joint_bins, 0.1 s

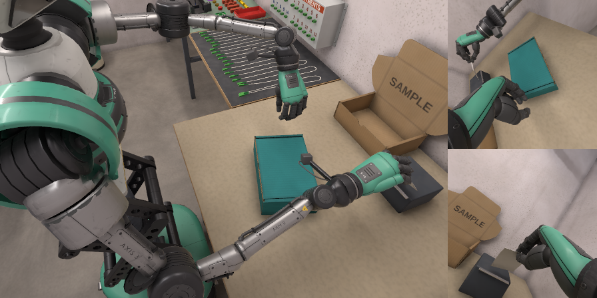R joints 20 31 -15 87 -34 -12 66, 673 -306 176, 83 -1 -56, 56 0 83, 0, tips 15 39 124, 21 51 126, 4 53 124, -12 49 122, -27 49 109. L joints 82 16 -83 59 101 -72 -56, 548 5 140, 2 18 -98, 8 98 18, 15, tips 15 -31 125, 21 -62 125, 4 -61 126, -13 -62 122, -27 -64 109. Torso joints 341. Base. Camera 189 -517 693, 20 62 -76, 94 -34 -4

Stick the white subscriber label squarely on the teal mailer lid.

126 131 128 130 130 132 129 1 128 128 128 128 128 128 128 128 128 128 128 128 128 128 128 128 128 128 128 128 128 128 40 128 128 128 128 128 128 128 128 128 128 128 128 128 128 128 128 128 128 128
